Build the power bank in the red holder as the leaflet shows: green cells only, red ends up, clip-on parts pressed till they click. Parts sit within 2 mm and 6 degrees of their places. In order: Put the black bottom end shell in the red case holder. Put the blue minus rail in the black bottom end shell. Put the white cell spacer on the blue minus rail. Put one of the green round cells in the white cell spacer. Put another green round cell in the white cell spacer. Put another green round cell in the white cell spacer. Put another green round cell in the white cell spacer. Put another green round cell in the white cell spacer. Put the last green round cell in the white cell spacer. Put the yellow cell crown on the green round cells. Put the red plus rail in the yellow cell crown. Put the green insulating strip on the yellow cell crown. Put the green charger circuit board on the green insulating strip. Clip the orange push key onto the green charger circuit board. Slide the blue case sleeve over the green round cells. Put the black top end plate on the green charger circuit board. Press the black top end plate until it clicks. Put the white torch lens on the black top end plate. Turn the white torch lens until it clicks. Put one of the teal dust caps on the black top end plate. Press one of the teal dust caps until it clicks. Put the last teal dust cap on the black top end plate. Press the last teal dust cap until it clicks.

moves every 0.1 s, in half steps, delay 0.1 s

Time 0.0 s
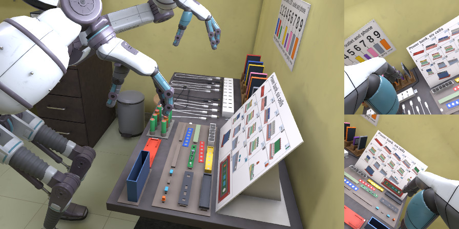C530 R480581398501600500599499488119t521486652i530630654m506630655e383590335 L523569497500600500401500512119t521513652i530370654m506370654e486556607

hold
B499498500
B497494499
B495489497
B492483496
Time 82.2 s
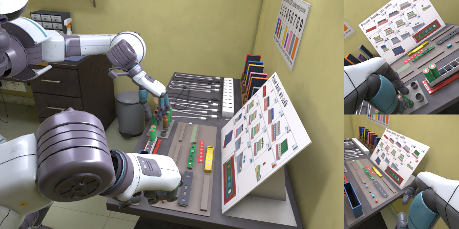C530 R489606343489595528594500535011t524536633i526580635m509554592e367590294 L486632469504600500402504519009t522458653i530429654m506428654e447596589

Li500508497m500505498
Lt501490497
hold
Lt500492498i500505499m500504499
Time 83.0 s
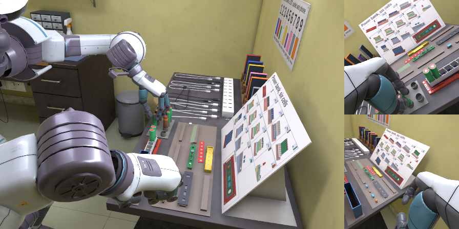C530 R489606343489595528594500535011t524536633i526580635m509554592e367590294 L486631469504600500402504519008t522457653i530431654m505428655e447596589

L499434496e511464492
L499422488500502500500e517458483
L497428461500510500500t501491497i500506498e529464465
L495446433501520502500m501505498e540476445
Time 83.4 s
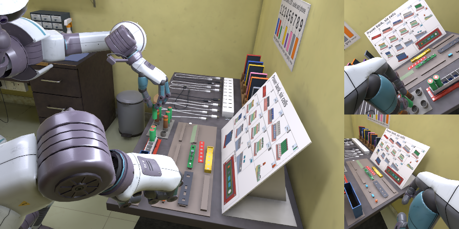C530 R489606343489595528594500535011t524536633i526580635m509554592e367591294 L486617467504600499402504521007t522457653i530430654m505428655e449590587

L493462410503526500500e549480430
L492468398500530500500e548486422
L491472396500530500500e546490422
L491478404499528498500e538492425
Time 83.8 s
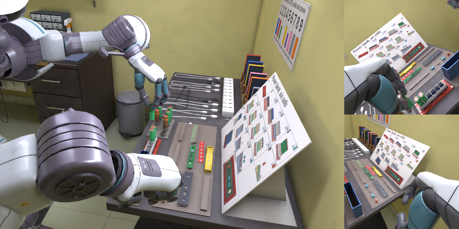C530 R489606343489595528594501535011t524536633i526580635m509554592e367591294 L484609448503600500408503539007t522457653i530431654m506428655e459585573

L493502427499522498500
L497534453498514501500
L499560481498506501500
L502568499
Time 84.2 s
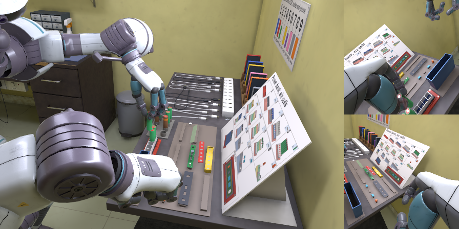C530 R489606342489595528594500535011t524536633i526580635m509554592e367591294 L483612434503600500414503552007t522457653i530431654m506428655e465586561

L501560504e492532513
L501544504e493522515
L500524503e495512511
hold
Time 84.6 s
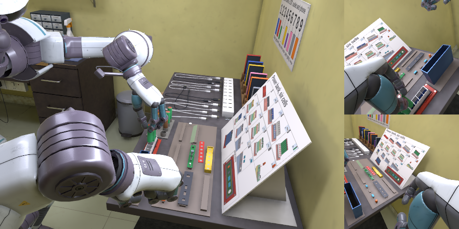C530 R489606343489595528594500535011t524536633i526580635m509554592e367591294 L483623435503600499415503552007t522457653i530431654m506428655e464593562

hold
hold
L500504500500500497500
L503506500504500495500
hold
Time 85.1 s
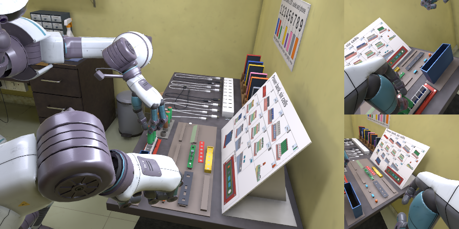C530 R489606343489595528594500535011t524536633i526580635m509554592e367591294 L484624435505600499415504552007t522457653i530431654m506428655e464594563

hold
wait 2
L498502501
L499506498
L500508500
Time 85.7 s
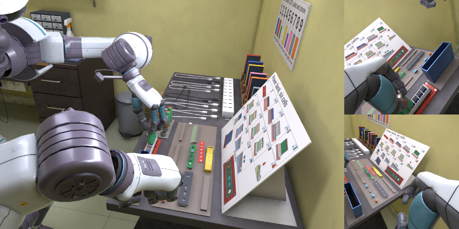C530 R489606343489595528594500535011t524536633i526580635m509554592e367591294 L484624435506600501415505552007t522457653i530431654m506428655e464594562

L500506500
hold
hold
hold
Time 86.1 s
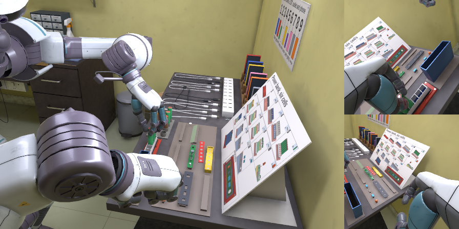C530 R489606343489595528594500535011t524536633i526580635m509554592e367591294 L484626435506600501415505552007t522457653i530431654m506428655e464594562

L500510500
L500520500
L500524500498500501500
L500520500t500491497m500506497
L501512502
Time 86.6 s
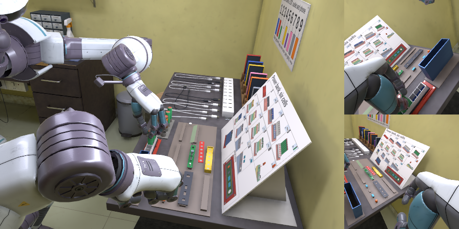C530 R489606343489595528594500535011t524536633i526580635m509554592e367591294 L484629435505600500415504552007t522457653i530431654m506428655e464597563

L500504500
hold
hold
L500502500t500493498i499504498m501504498
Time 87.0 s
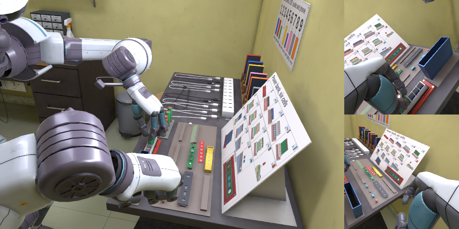C530 R489606343489595528594500535011t524536633i526580635m509554592e367591294 L484631435505600500415505552007t522457653i530431654m505429654e463598563

Lt500498500i500501500m500501500
Lt500501500i500499500m500499500
hold
Lt500501500i500499500m500499500
Li500499500m500499500
Lt500503500i500497500m500497500
Lt500504500i500495500m500496500
hold
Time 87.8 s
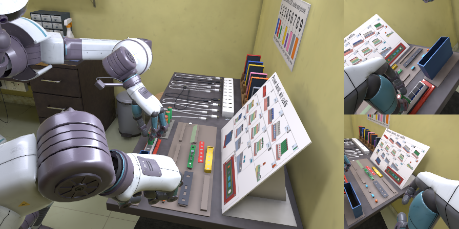C530 R489606343489595528594500535011t524536633i526580635m509554592e367591294 L484631435505600500415505552012t522460653i530428654m505426655e463598563

Lt500501500i500496500m500497500
Li500497500
Lm501499500
hold
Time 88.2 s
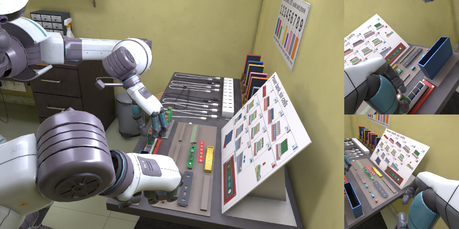C530 R489606343489595528594500535011t524536633i526580635m509554592e367591294 L484631435505600500415505552020t522463653i530423654m505422655e463598563

hold
L500480500
L502462506t500502501i499498501m500498500e502474499
L505458528500494500500e493470522
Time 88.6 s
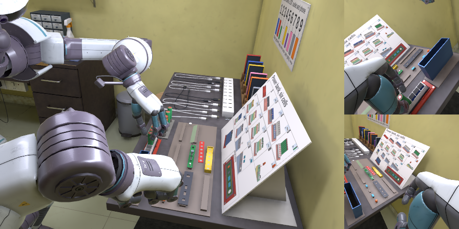C530 R489606343489595528594501535011t524536633i526580635m509554592e367591294 L484628435505600500415505552021t522463653i530422654m506421655e463597563

L507468556501488502500t500501500i500498500e482478544
L510484581498484501500e466490567
L510500595498482501500e456498580
L512506601498482501500e448500583
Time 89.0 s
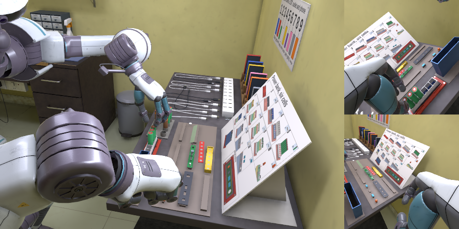C530 R489606343489595528594500535011t524536633i526580635m509554592e367591294 L485623448505600500410505544024t521464653i530420654m506419655e460593571

L514508600501482502500e446500579
L512508599501480502500e443498576
L512508599500480500500e437496578
L510506595498482501500
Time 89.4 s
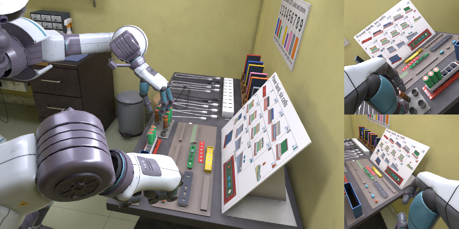C530 R489606343489595528594500535011t524536633i526580635m509554592e367591294 L488624469504600500405504531024t521464653i530420654m506419655e448593589

L511506585500484503500
L507506563501486502500
L505504543
L502502520502496499500
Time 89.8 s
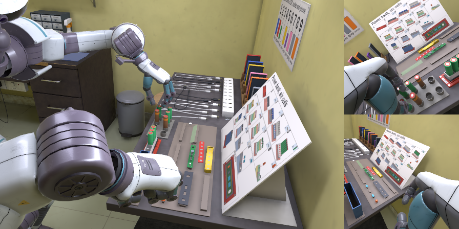C530 R489606343489595528594500535011t524536633i526580635m509554592e367590294 L489626485504600499402504521024t521464653i530420654m506419655e436592602

hold
hold
hold
L502514499
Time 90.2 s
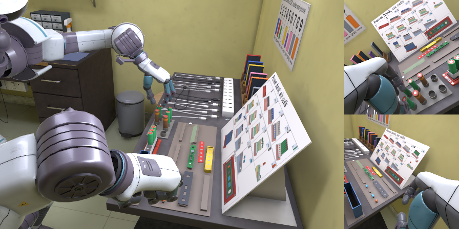C530 R489606343489595528594500535011t524536633i526580635m509554592e367590294 L489626487504600500402504520024t521464653i530420654m506419655e434592603

L500526500
L500532500
L500528500
L500518500e496500505
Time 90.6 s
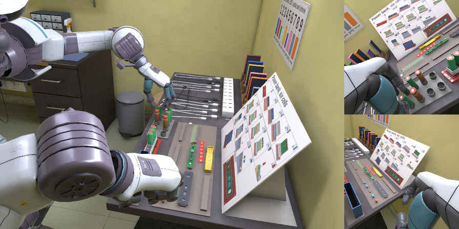C530 R489606343489595528594500535011t524536633i526580635m509554592e367590294 L489631487504600500402504520024t521464653i530420654m506419655e433594603

hold
hold
Lt500499500i500501500m500502500
Lt500495500i500504500m500505500
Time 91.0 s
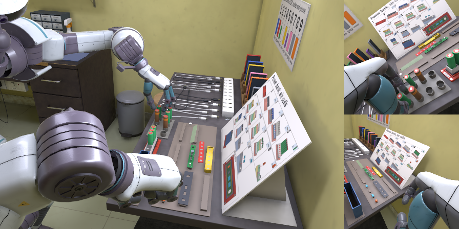C530 R489606343489595528594500535011t524536633i526580635m509554592e367591294 L489632487504600500402504520024t521464653i530420654m506419655e433594604

Li500504500m500505500
Lt500496500i500505500m500505500
Lt500496500i500505500m500505500
Lt500496500i500505500m500505500
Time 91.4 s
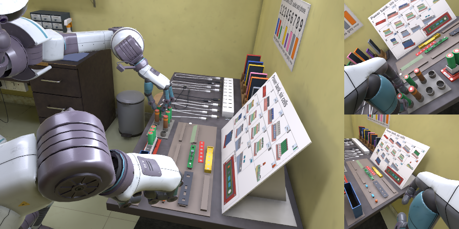C530 R489606343489595528594500535011t524536633i526580635m509554592e367591294 L489632487504600500402504520013t522459653i530425655m506426655e433594604

Lt500501500i500505500m500506500
Lt500498499i500502499m500501499
Lt500492497i499503498m500501498
Lt501486496i499504498m500501498
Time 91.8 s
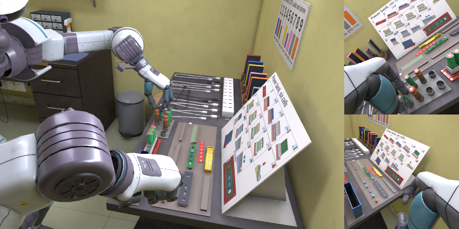C530 R489606343489595528594500535011t524536633i526580635m509554592e367591294 L489632487504600500402504520010t522459653i530428654m506429655e433594604

Lt501488497i500505498m500503499
Lt501494499i500504499m500502499
Lt500495499m500503499
hold
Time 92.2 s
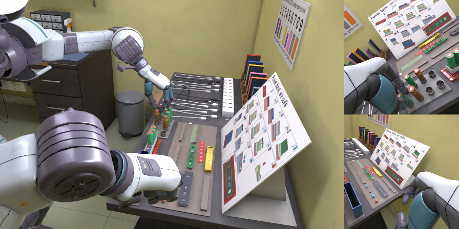C530 R489606343489595528594500535011t524536633i526580635m509554592e367591294 L489632487504600500402504520009t522456653i530427654m505428654e433594604

Lt500494498
L500496500
L500476500
L500454500
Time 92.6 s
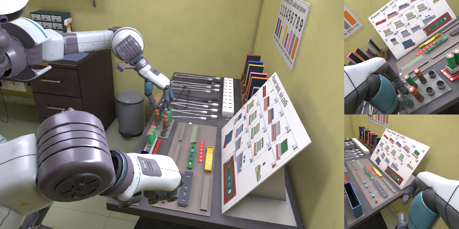C530 R489606343489595528594500535011t524536633i526580635m509554592e367591294 L489632487504600500402504520009t522457653i530428654m505428654e433594604

L500430500
L499416496
L497416478500502500500e529462475
L492428454501506502500
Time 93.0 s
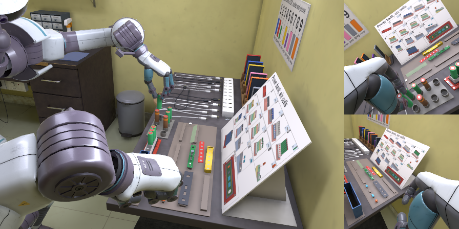C530 R489606343489595528594500535011t524536633i526580635m509554592e367591294 L489617486504600500402504520009t522457653i530428654m505428654e435590602

L491452424501512502500
L488476399500518500500
L486490388502520499500e572496414
L484492387502520499500e568494409
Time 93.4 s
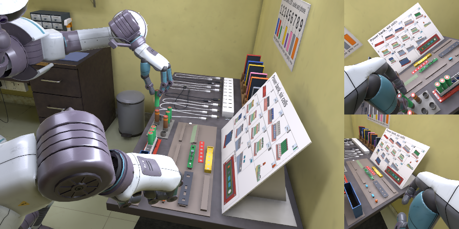C530 R489606343489595528594501535011t524536633i526580635m509554592e367591294 L487608469504600500404504529009t522457653i530428654m505428654e447585591

L484490387500520500500e561490409
L486490388500520500500e555492408
L485492391500520500500t500493498i500505498e549496410
L486500395500520500500t500494499i500504499e542498413
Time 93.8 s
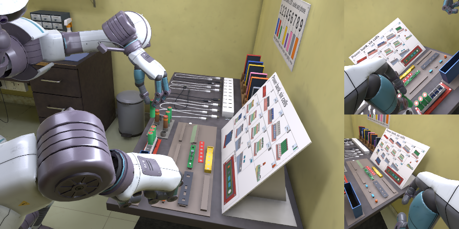C530 R489606343489595528594501535011t524536633i526580635m509554592e367591294 L484606445504600500410503543009t522457653i530428654m505428654e460583571

L488518416499516498500t500493498i500505498e529510436
L493542444499510498500i500504499e516522460
L497564478t500492497i499505498e504536488
L500570497t501491497m501504498e496542505
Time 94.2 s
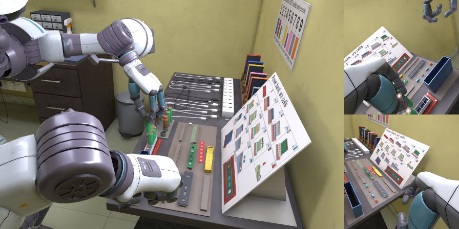C530 R489606342489595528594501535011t524536633i526580635m509554592e367590294 L482611429504600501414503552008t521456653i530428654m505428655e467585556

L502564506i499506498e493538517
L501548504t500494499i500503499m501503499
L500526503i500504499
hold
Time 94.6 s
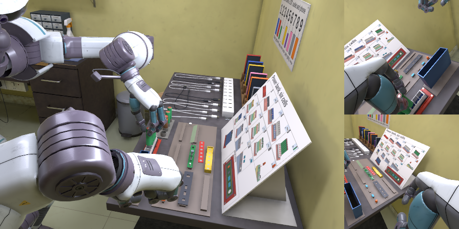C530 R489606343489595528594500535011t524536633i526580635m509554592e367590294 L482624430504600500414504552009t521457653i530428654m506428655e466592557

Lt501493498
Lm500504498
L500500500t501492497
L500502500
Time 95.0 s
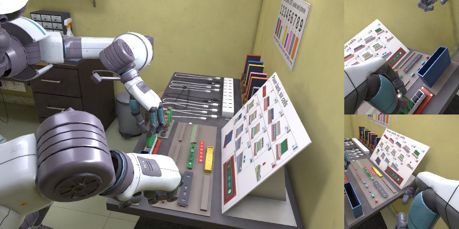C530 R489606343489595528594500535011t524536633i526580635m509554592e367590294 L482624430504600500414504552008t522456653i530428654m506428655e466593558

L500506500
L500508500
L500510500
hold
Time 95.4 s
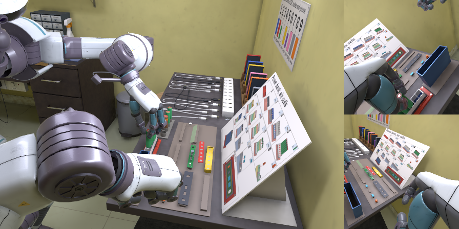C530 R489606343489595528594500535011t524536633i526580635m509554592e367590294 L482625430504600500414504552008t522456652i530428654m506428654e466593558

hold
hold
hold
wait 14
L500510503498500501500
